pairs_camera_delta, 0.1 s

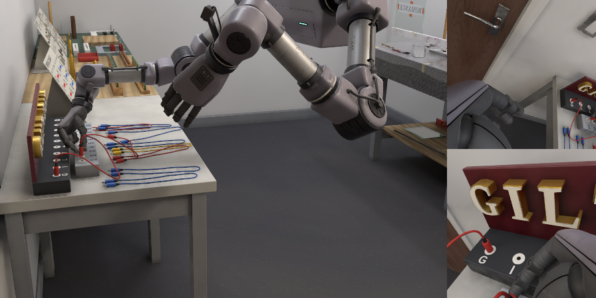R -432 -2 1697, 45 86 -26, -87 36 -33, 0, tips 12 35 125, 21 57 126, 5 44 67, -12 41 59, -27 39 54. L -71 -124 1178, -9 13 99, 76 -64 15, 96, tips 15 12 123, 26 -105 124, 5 -106 125, -16 -106 122, -40 -102 103. Base. Camera 648, 0 -94 -34

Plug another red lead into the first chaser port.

R: position x=+0 y=+0 z=+0 rotation rx=-0.2 ry=-0.3 rz=+0.1 grip=-1 thumb thumb_x=+2 thumb_y=+5 thumb_z=-1 index index_x=+0 index_y=-5 index_z=-2 middle middle_x=+0 middle_y=+0 middle_z=+1 ring ring_x=+0 ring_y=+0 ring_z=+0 little little_x=+0 little_y=+0 little_z=+0 | L: position x=+0 y=+0 z=+0 middle middle_x=+0 middle_y=+0 middle_z=+0 | base forward=+0 left=+0 turn_left=+0.0
